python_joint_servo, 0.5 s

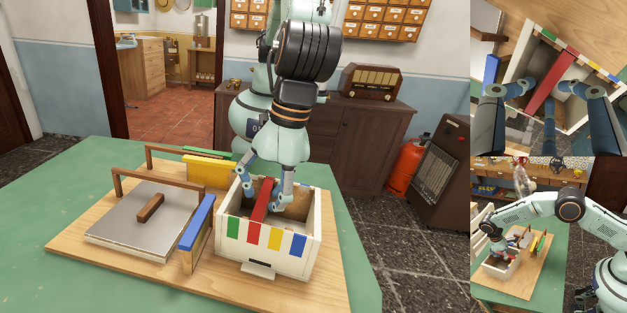R joints -3 52 62 -5 61 -76, 641 12 116, 0 -8 -100, 15 99 -8, 39, tips 0 -33 146, 20 15 144, -20 14 144. Torso joints 311. Base. Camera 1016 -17 391, -88 -9 -47, -14 99 7
arm.servo_j([-0.050, 0.906, 1.086, -0.096, 1.072, -1.328])
arm.gripper.move(0.039)
arm.move_thumb(0.000, -0.033, 0.146)
arm.move_index(0.020, 0.015, 0.144)
arm.move_middle(-0.020, 0.014, 0.144)
torso.move(0.311)
base.move(0.000, 0.000, 0.000)

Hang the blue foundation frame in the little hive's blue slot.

arm.servo_j([0.008, 0.881, 0.965, -0.047, 1.203, -1.432])
arm.gripper.move(0.060)
arm.move_thumb(0.000, -0.039, 0.147)
arm.move_index(0.032, 0.020, 0.147)
arm.move_middle(-0.033, 0.019, 0.146)
